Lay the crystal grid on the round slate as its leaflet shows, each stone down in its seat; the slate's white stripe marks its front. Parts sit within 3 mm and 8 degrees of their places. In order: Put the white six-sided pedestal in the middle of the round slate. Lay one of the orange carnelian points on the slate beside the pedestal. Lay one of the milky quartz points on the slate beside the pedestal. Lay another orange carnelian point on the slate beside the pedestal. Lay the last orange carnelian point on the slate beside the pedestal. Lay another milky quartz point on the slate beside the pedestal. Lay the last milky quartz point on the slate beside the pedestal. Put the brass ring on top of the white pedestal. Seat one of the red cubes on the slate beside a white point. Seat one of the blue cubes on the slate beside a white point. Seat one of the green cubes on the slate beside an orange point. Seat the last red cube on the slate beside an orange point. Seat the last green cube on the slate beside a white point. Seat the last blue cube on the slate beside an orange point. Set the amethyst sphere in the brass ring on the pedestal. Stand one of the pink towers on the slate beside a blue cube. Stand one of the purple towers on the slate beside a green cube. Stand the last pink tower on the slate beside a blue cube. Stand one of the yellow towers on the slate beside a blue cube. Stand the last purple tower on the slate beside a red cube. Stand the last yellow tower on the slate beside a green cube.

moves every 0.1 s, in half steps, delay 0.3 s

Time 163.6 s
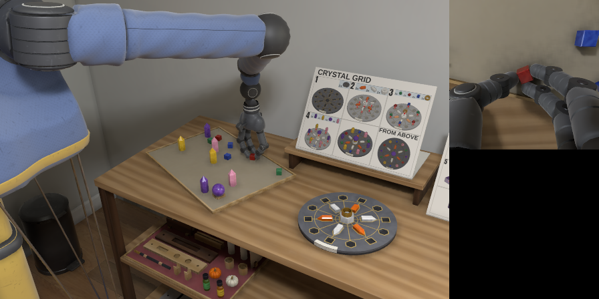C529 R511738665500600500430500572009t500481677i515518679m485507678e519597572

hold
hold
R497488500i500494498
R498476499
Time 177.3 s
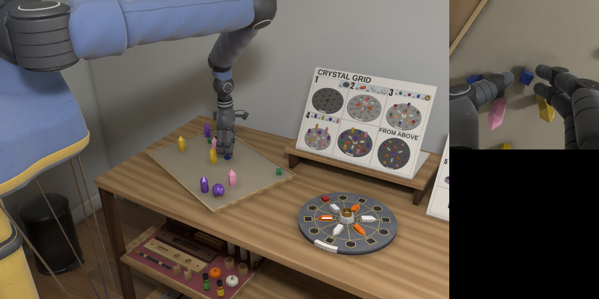C529 R488735669500600500471500404030t500473676i515526678m485526678e513581587

hold
R498500499
Rt500502500i500497500m500498500
Rt500505500i500495500m500496500
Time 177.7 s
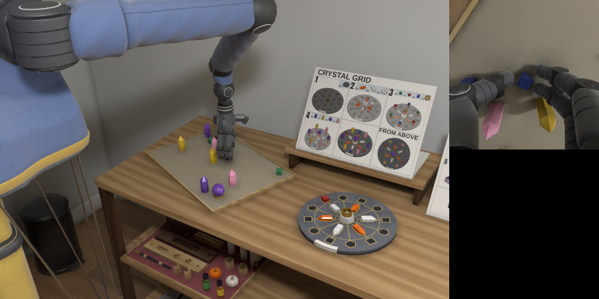C529 R487738669500600500471500404030t500473676i515526678m485526678e512584587

Ri500495500m500496500
Rt500505500i500495500m500496500
Rt500505500i500495500m500496500
Rt500505500i500495500m500496500
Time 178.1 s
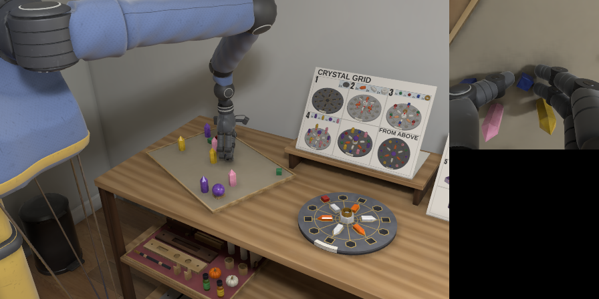C529 R488739669500600500471500404026t500475676i515524678m485524678e512584587

Rt500505500i500495500m500496500
Rt500502500i500495500m500495500
Rt500499500i500495500m500501500
Ri500494500m500501500
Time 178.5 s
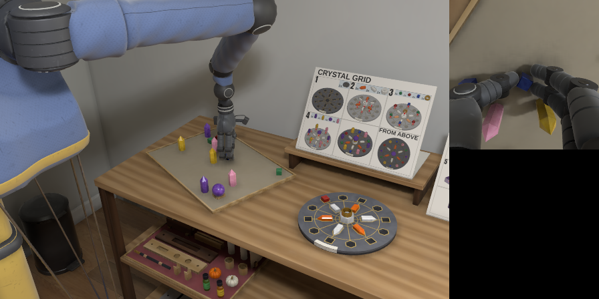C529 R487739669500600500471500404015t500481676i515518678m485520678e512584587

Ri500494500
Rt500501500i500498500m500499500
Rt500504499i500499499m500496499
Rt500507498i500497498m500494498
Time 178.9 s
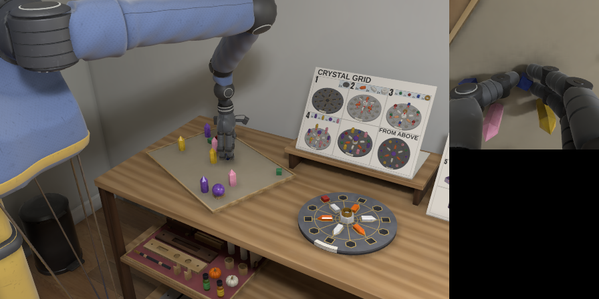C529 R487738669500600500471500404012t500481677i515512678m485520678e512584587

Rt500509497i500496498m500492498
Ri500496498
hold
Rm500491497
